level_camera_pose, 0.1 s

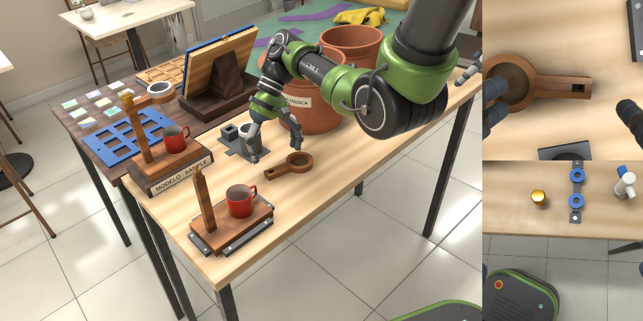R 510 455 838, -36 87 34, 69 0 73, 126, tips 0 -75 146, 12 74 147, -12 74 147. L 18 558 720, 8 97 -21, -92 -1 -40, 92, tips 0 55 145, 12 -54 147, -12 -53 147. Camera 628, -7 63 78, 99 12 0
R627614460464587534569500573126t500500500i500500500m500500500 L505639430508597479408499460092t500500500i500500500m500500500

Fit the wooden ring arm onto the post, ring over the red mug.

L506640432508598482410500457092
